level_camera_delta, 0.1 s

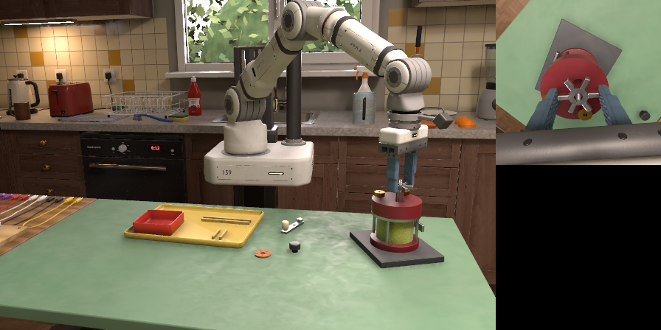R 317 282 948, 0 100 0, -76 0 -65, 51. Base. Camera 438, -1 24 97, 100 2 0

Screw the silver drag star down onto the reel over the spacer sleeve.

R499500500500500500515 B500500500
